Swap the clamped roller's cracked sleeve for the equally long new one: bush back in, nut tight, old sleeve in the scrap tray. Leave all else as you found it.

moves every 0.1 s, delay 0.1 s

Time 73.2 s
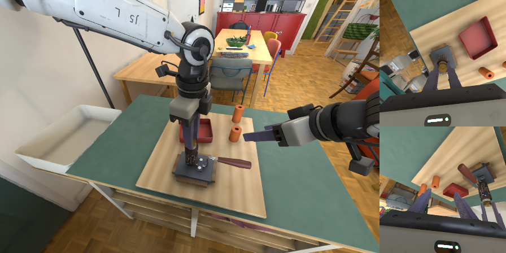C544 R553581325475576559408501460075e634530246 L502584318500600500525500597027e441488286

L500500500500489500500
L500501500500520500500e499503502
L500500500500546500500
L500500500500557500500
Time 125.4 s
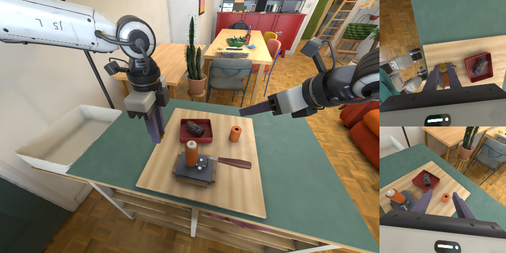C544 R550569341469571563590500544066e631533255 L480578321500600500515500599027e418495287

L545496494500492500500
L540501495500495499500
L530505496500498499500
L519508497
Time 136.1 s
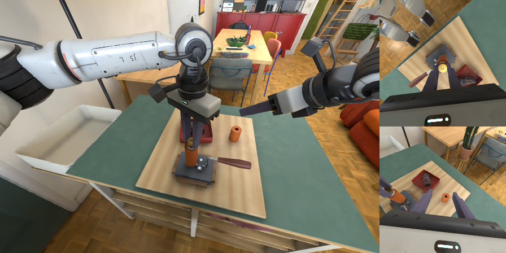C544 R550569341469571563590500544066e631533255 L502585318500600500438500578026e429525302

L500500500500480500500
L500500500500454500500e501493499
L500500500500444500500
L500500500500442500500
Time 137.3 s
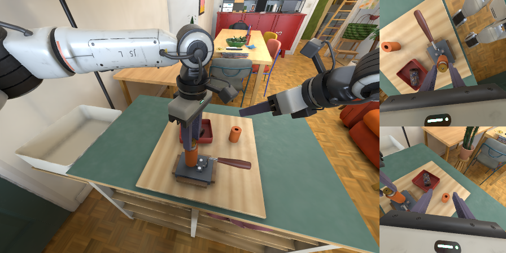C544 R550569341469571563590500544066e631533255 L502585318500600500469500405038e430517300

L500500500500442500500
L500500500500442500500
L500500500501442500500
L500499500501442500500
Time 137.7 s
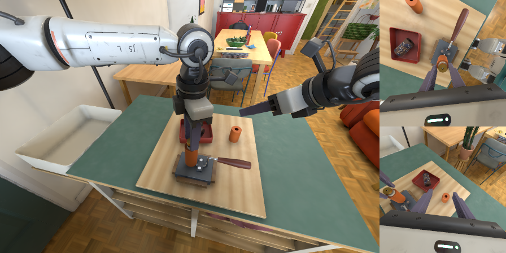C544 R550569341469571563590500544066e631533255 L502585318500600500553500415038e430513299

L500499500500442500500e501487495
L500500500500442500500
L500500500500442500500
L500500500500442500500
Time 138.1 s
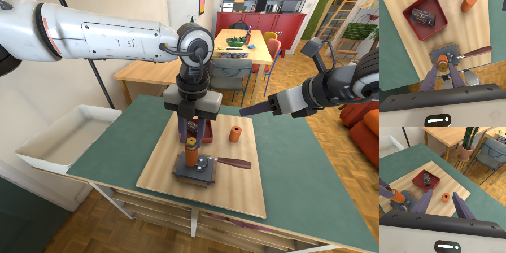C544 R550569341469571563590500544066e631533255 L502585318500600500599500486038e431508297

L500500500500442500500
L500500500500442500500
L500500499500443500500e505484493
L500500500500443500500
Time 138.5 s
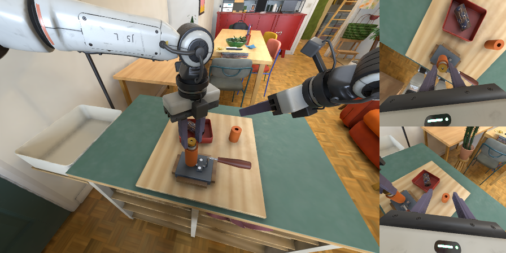C544 R550569341469571563590500544066e631533255 L502585318500600500574500567038e432502295

L500500500500442500500
L500500500500445500479
L500500500500465501500
L500500500500485500500
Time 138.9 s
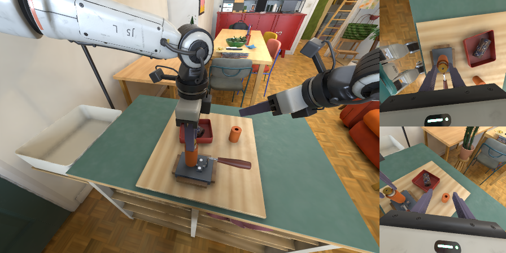C544 R550569341469571563590500544066e631533255 L502585318500600500509500600038e434498292

L500500500500496500500
hold
hold
hold
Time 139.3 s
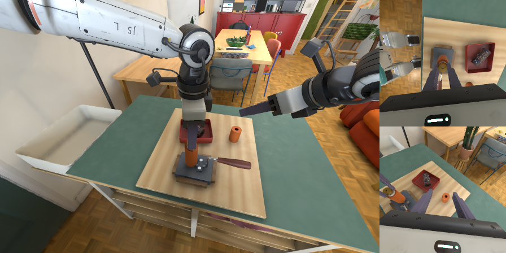C544 R550569341469571563590500544066e631533255 L502585318500600500495500600026e435497292

hold
L500500500500524500500
L500500500500549500500
L500500500500557500500
L500500500500558500500
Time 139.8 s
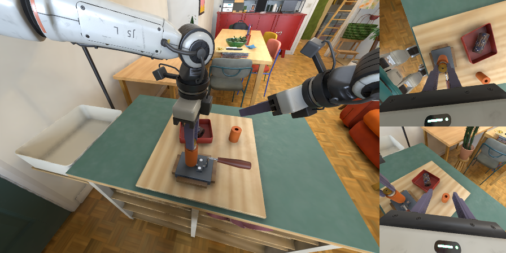C544 R550569341469571563590500544066e631533255 L502585318500600500550500586026e433501294

L500500500500558500500
L500500500500558500500
L500500500500558500500
L500500500500558500500e498510504
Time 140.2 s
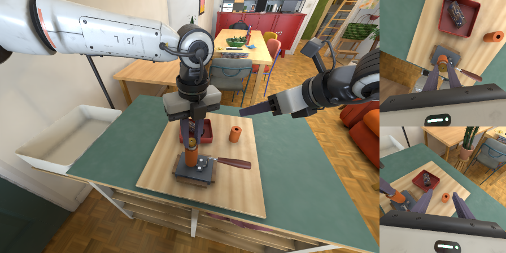C544 R550569341469571563590500544066e631533255 L502585318500600500596500527026e431506296

L500500500500558500500
L500500500500558500500
L500500500500558500500
L501500500500558500500
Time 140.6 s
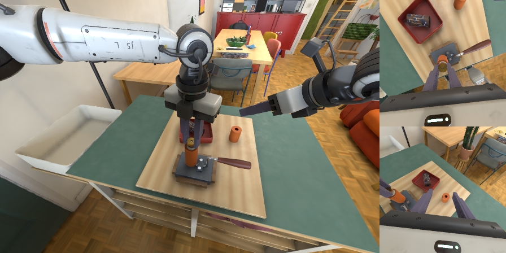C544 R550569341469571563590500544066e631533255 L502585318500600500576500435026e430512299

L501500500500558500500
L501500500500558500500e500507502
L501500500500558500500
L501500500500558500500
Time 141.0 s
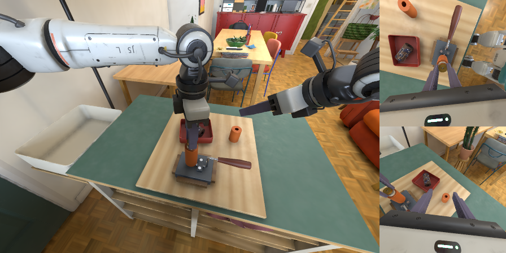C544 R550569341469571563590500544066e631533255 L502585318500600500499500400026e429516300

L501500500500558500500
L501500500500558500500
L501500499500558500500
L501500499500558500500e499504501
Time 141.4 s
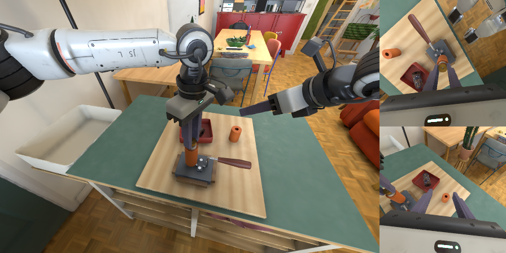C544 R550569341469571563590500544066e631533255 L502585318500600500423500437026e429520301

L501500499499558500500
L501500499499558500500
L500500499500559500500
L500500499500559500500
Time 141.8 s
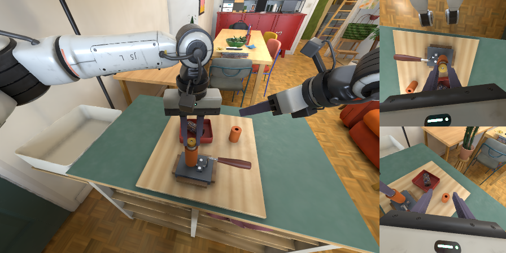C544 R550569341469571563590500544066e631533255 L502585318500600500402500519026e429523301

L500500499500558500500
L500500499500554500512
L500500499500535500500
L500500499500511501500
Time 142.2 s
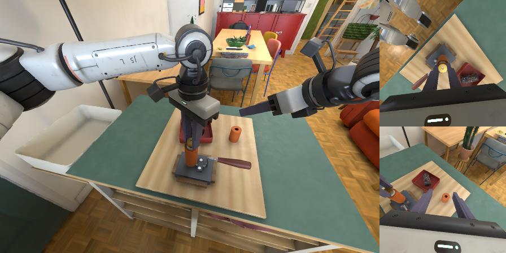C544 R550569341469571563590500544066e631533255 L502585318500600500440500580038e429526302

L500500500500480500500e501494499
L500500501500455500500
L499500500500444500500
L500499500500442500500
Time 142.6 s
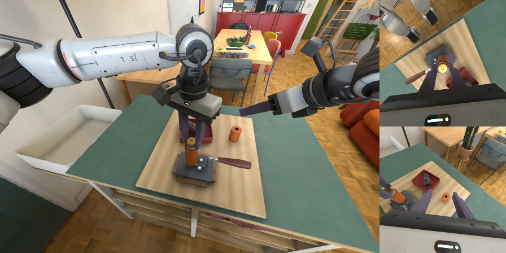C544 R550569341469571563590500544066e631533255 L502585318500600500412500548038e429524302

L500500500500442500500
L500500500500442500500
L500500500500442499500e499491498
L500500500500442499500
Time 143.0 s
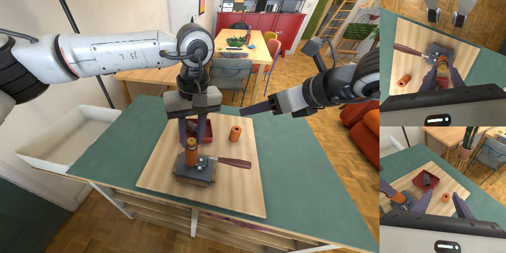C544 R550569341469571563590500544066e631533255 L502585318500600500411500454038e429520301

L500500500500442500500
L500500500500442500500
L500500500500442500500
L500500500500442500500
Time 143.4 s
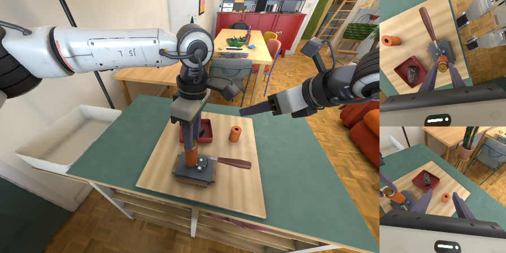C544 R550569341469571563590500544066e631533255 L502585318500600500468500405038e429518300

L501500500500442500500e501489497
L500500500500442500500
L500499500500442500500
L500500500500442500500
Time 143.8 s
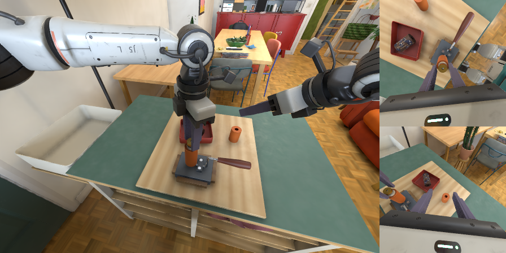C544 R550569341469571563590500544066e631533255 L502585318500600500562500421038e430513299

L500500500501442500500
L500500500501442500500e501487495
L500500500500442500500
L500500500500442500500
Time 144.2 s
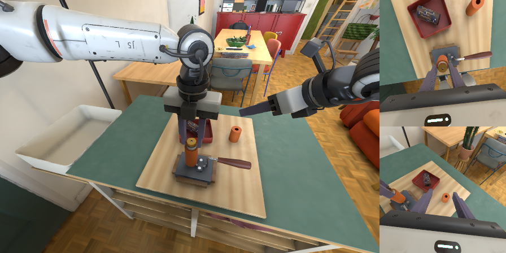C544 R550569341469571563590500544066e631533255 L502585318500600500600500497038e431508297

L500500500500442500500
L500500499500442500500e504486494
L500500500500442500500
L500499500500442500500
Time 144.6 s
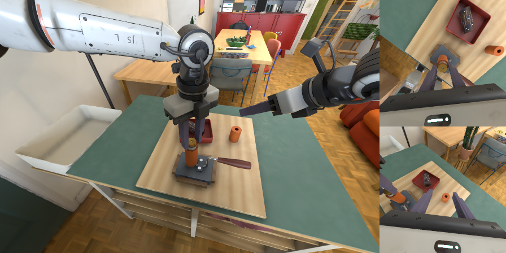C544 R550569341469571563590500544066e631533255 L502585318500600500566500575038e432503295

L500499500500442500500
L500500500500446500479
L500500500500465500500
L500500500500486500500
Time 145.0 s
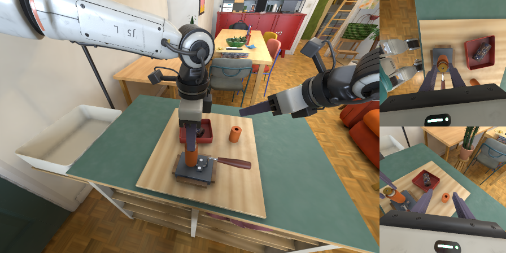C544 R550569341469571563590500544066e631533255 L502585318500600500499500600038e434498292

L500500500500496500500
hold
hold
hold
hold
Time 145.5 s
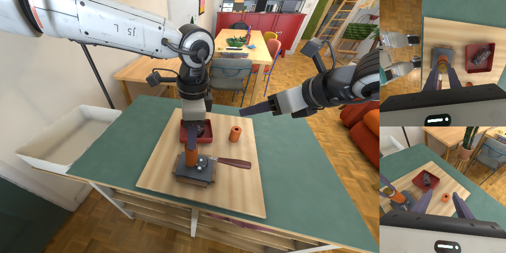C544 R550569341469571563590500544066e631533255 L502585318500600500495500600027e435498292

L500500500500525500500
L500500500500549500500
L500500500500557500500
L500500500500558500500e496511505
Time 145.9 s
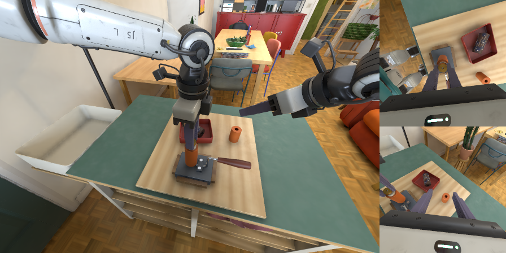C544 R550569341469571563590500544066e631533255 L502585318500600500541500591027e433501294

L500500500500558500500
L500500500500558500500
L500500500500558500500
L500500500500558500500
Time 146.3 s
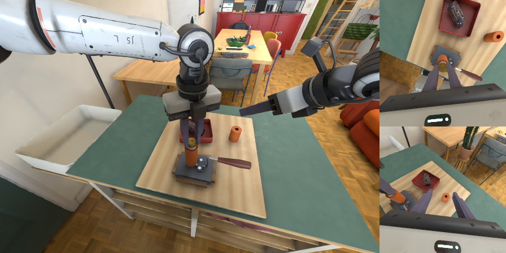C544 R550569341469571563590500544066e631533255 L502585318500600500599500516027e431507297

L500500500500558500500
L500500500500558500500
L500500500500558500500e499508503
L500500500500558500500
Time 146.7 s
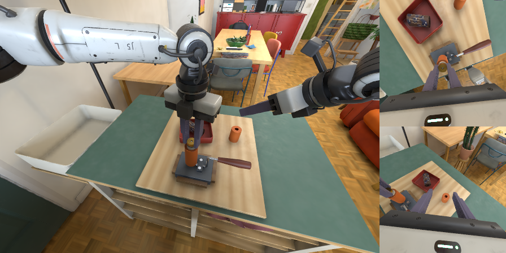C544 R550569341469571563590500544066e631533255 L502585318500600500576500435027e430512299

L501500500500558500500
L501500500500558500500
L501500500500558500500
L501500500500558500500
